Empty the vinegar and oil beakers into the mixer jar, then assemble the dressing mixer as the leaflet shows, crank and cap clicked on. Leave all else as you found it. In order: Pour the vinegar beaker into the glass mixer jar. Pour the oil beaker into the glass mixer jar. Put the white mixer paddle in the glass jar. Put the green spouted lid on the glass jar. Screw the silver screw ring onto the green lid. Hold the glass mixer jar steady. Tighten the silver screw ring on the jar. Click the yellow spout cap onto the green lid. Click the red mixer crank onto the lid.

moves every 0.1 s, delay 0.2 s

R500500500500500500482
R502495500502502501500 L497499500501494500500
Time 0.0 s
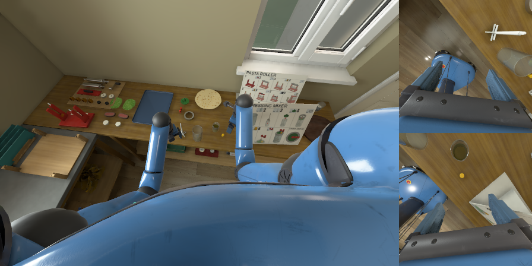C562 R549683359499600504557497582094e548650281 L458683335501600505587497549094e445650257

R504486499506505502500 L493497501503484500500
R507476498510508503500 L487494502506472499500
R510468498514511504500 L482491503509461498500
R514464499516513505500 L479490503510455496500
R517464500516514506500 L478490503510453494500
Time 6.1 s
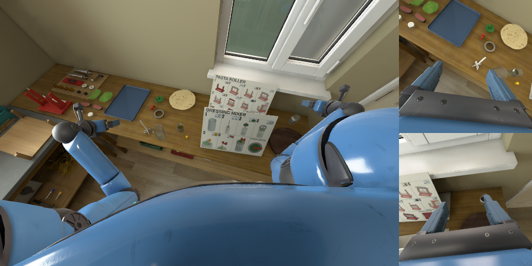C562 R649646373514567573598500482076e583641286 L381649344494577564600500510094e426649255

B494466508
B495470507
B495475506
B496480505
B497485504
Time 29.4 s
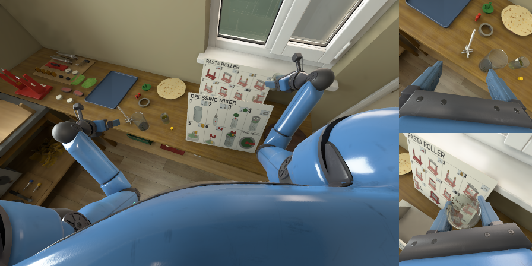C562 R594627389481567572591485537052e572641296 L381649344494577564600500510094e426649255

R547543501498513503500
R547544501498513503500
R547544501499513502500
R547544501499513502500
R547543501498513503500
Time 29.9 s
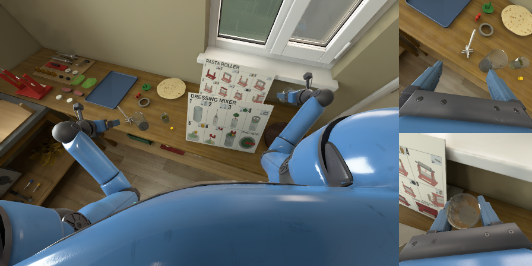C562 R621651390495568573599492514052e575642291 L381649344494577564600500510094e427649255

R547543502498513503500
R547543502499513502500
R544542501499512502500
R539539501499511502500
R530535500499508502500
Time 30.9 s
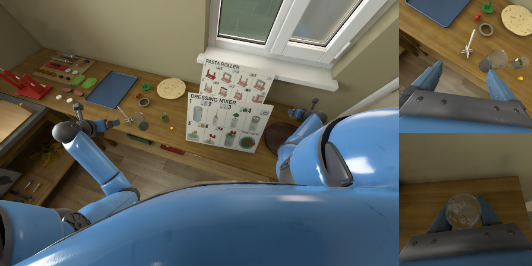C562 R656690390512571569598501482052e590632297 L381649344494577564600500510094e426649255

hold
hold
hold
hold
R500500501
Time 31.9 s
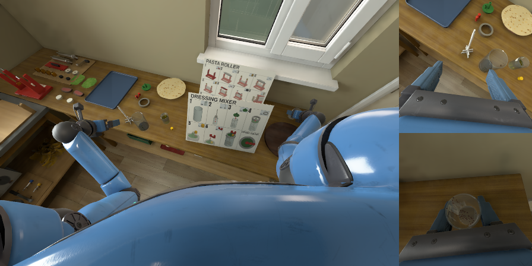C562 R656691391512571569598500482052e591632298 L381649344494577564600500510094e427649255

hold
hold
hold
hold
hold
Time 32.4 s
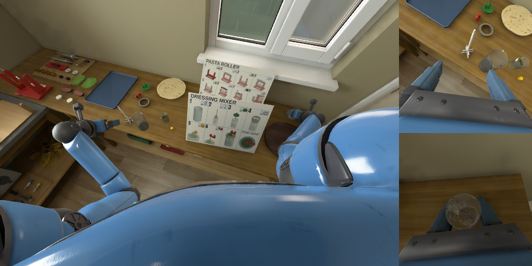C562 R656691391512571569598500482052e591632298 L381649344494577564600500510094e427649255

R500500500500500500524
hold
hold
hold
hold
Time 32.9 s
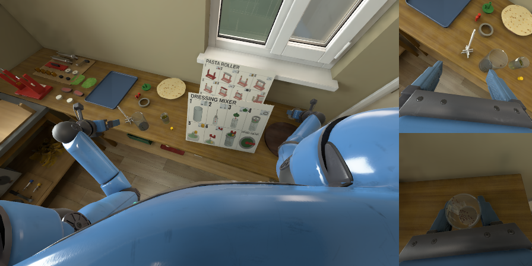C562 R656691391512571569598500482052e591632298 L381649344494577564600500510094e427649255

hold
R500499500
R499490498
R499479494
R499467490
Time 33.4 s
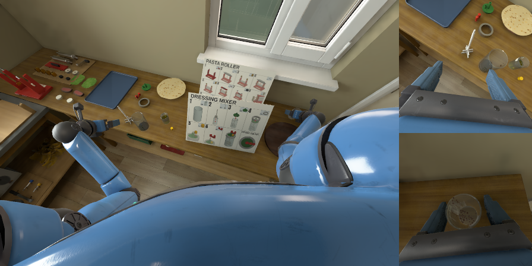C562 R656689390512571569598500482076e590632297 L381649344494577564600500510094e426649255

R497457486
R496454479
R496458473
R497468474
R497478481
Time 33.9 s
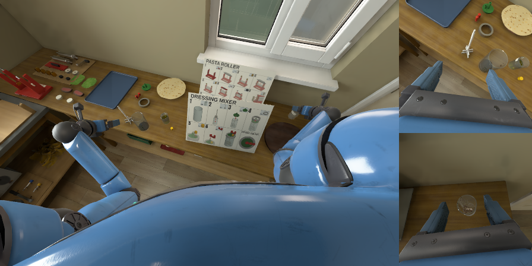C562 R654668380513571569598500482076e585638290 L381649344494577564600500510094e427649255

R498488490
hold
hold
hold
B500503498
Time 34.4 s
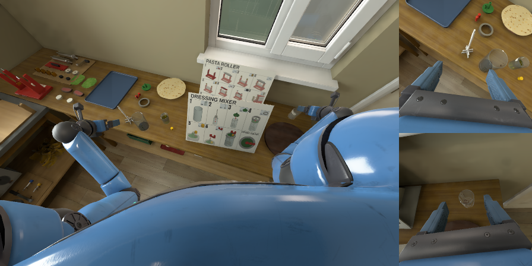C562 R653662375513571569598500482076e584640287 L381649344494577564600500510094e426649255

B501508495
B502515491
B503521487
B504528482
B505533478
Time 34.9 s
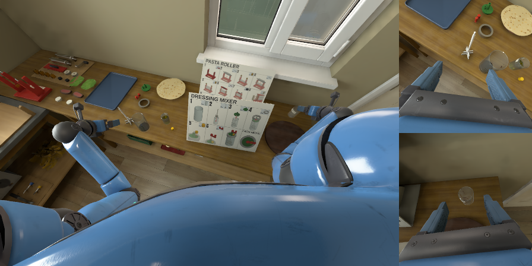C562 R653662375512571569598501482076e584640288 L381649344494577564600500510094e426649255

B506539475
B507543472
B507549468
B508553465
B509557463
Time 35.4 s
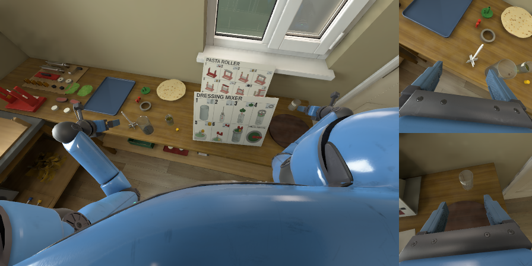C562 R653662375512571569598501482076e584640287 L381649344494577564600500510094e426649255

B510560461
B511564459
B511566457
B512568455
B512570454
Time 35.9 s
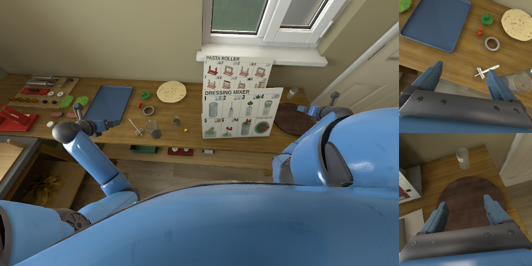C562 R653662375512571569598500482076e584640288 L381649344494577564600500510094e426649255

B512571454
B512571454
B512570454
B512570454
B512569455
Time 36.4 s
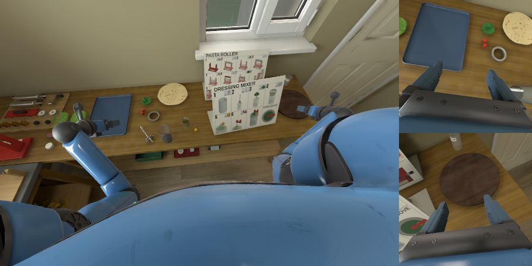C562 R653661375512571569598500482076e585640288 L381649344494576564600500510094e427649255

L500500500 B511567457
B510564459
B510561460
B510557462
B508553465
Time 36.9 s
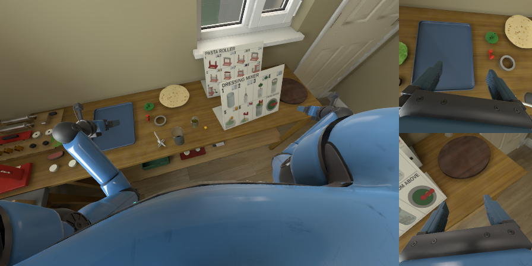C562 R654661375512571569598500482076e585640288 L381649344494576564600500510094e427649255

B507549468
B507544471
B506539475
B505534478
B504528482
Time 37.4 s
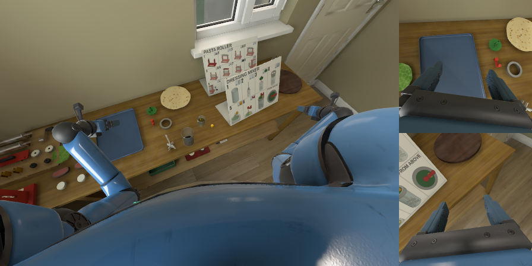C562 R654661375513571569598500482076e585640288 L381650344494577564600500510094e427649255

B503522486
B502516490
B501510493
hold
hold
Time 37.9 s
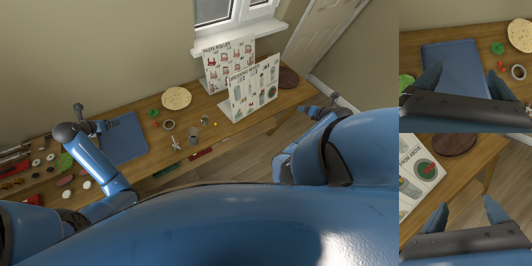C562 R654661375513571569598500482076e585640288 L381650344494577564600500510094e427649255

R499500500
R489497500500498500500
R474492499500494500500
R458485499500491500500
R446482498500489500500
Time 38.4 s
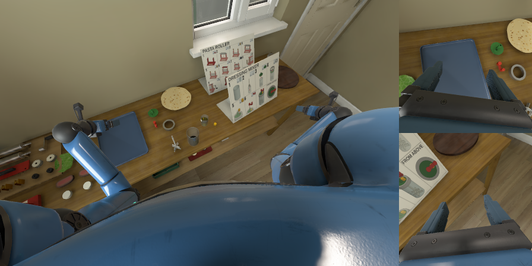C562 R648660375510571570599500486076e582641287 L381649344494577564600500510094e426649255

R440481499500487500500
R439482499500487500500
R439483498500487501500
R439485498500487501500
R438488498500486500500
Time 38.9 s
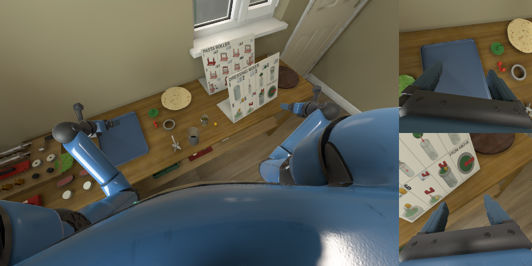C562 R616650374494571570600500508076e570646283 L381649344494577564600500510094e426649255

R437491498500486500500
R436494498500486501500
R437497498500486501500
R436501497500486501500
R437505497500487501500
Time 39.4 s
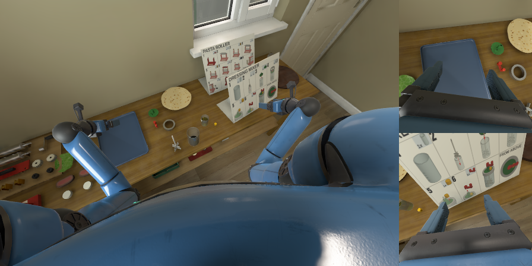C562 R582646373477571566594500533076e560649279 L381649344494577564600500510094e427649255

R438510497500487501500
R439514497500487501500
R440520497501487500500
R442524497501487500500
R443526497500487501500
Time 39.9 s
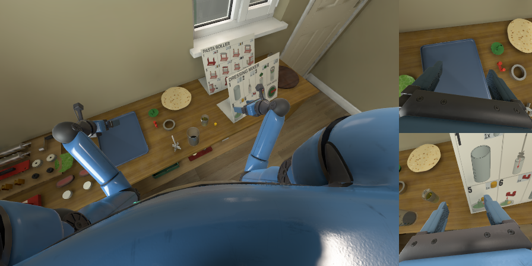C562 R548653371462571559584500555076e551652271 L381649344494577564600500510094e427649255

R444528497500487501500
R445529497500487500500
R447528497500488500500
R457523498500491501500
R470516498500493501500
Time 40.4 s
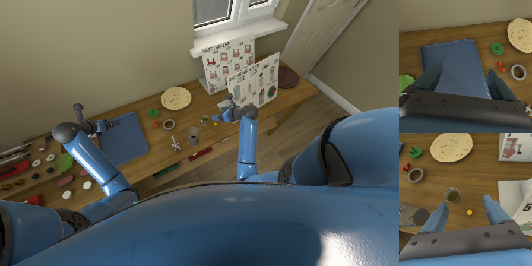C562 R518668370449571548569500573076e547652266 L381649344494577564600500510094e427649255

R485508499
hold
R500500500
hold
R499501501
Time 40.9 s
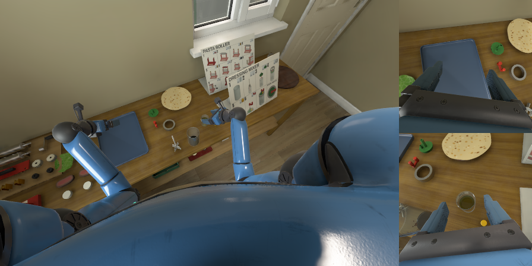C562 R509672369446571545564500577076e547652266 L381649344494577564600500510094e427649255

R496510503
R492520506
R488529510
R486534511
R488531510501500500500
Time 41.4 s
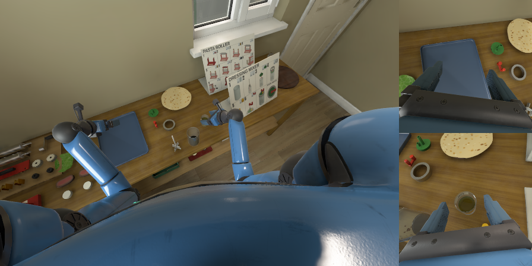C562 R506680372445571545564501577076e547652267 L381649344494577564600500510094e427649255

R491523507
R496512503
R499503500
hold
R500499500500500500465
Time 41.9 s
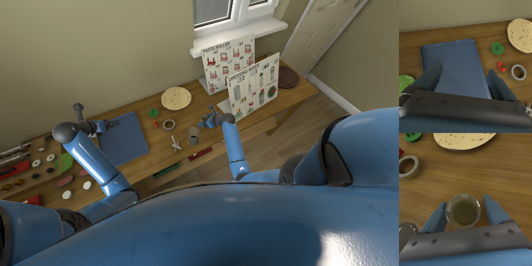C562 R502691375445571545564500577076e546652269 L381649344494577564600500510094e427649255

hold
hold
R500500500
hold
hold
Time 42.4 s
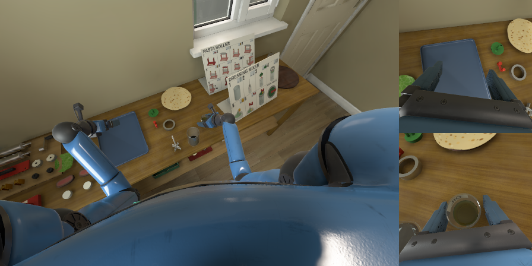C562 R502691375445571545564500577058e546652269 L381649344494577564600500510094e427649255

hold
hold
R500498500
R500489500
R499477498500498499500
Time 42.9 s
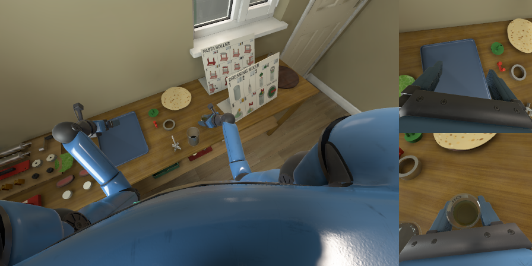C562 R502690375445571545564500577053e546652269 L381649344494577564600500510094e427649255

R497465492502493497500
R495456486503488495500
R493457482503485494500
R491462479504484494500
R490470476504484494500
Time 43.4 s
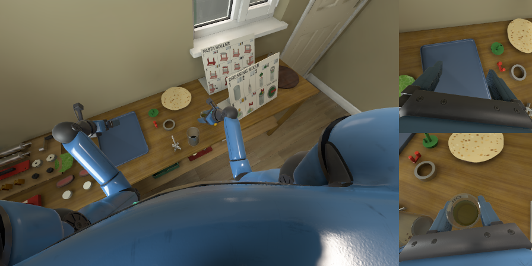C562 R500672370444573539551493586053e546652271 L381649344494577564600500510094e427649255

R490478474504484493500
R490485472503483493500
R490489471503484494500
R491492476503487495500
R494494484502491496500
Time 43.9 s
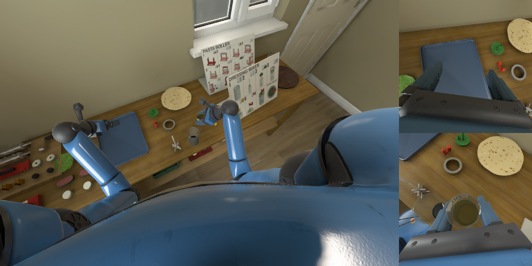C562 R495660355443577528522481596053e545652270 L381649344494577564600500510094e427649255

R497497492501495498500
R499499498500498500500
hold
hold
hold
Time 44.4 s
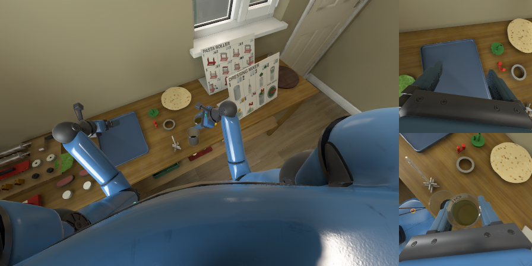C562 R493659351443579524512479597053e545652269 L381649344494577564600500510094e427649255

R500499499
R499499500502497498500
R497499501506491496500
R496499502509487495500
R495499502509485494500
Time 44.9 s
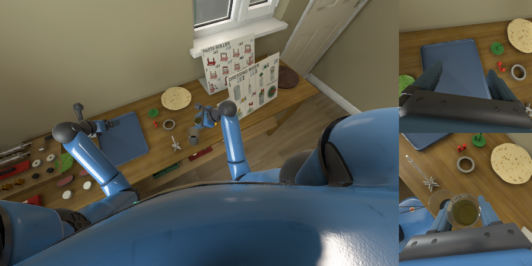C562 R492659351444579524506475597053e544652270 L381649344494577564600500510094e427649255

R495498502509485494500
R495498502510486495500
R495499502510486495500
R495499501510485495500
R494498501510485496500
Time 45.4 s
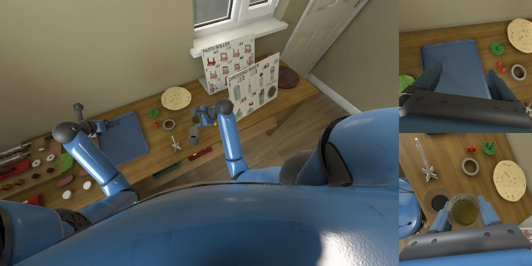C562 R490658353446581524476458588053e543651273 L381649344494577564600500510094e427649255

R494499501511486497500
R494499501511486498500
R493498500511486498500
R493498500511487499500
R494498500511488499500
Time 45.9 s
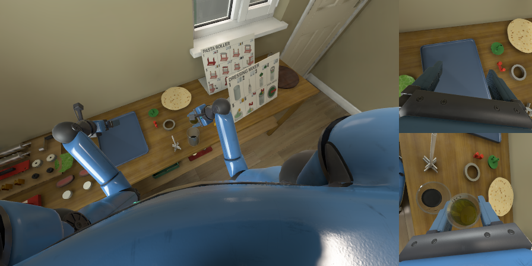C562 R486658353444579525451444567053e542651273 L381649344494577564600500510094e427649255

R495499499510488500500
R495498499510489500500
R495498499511490501500
R495498499511490501500
R496498499511490501500
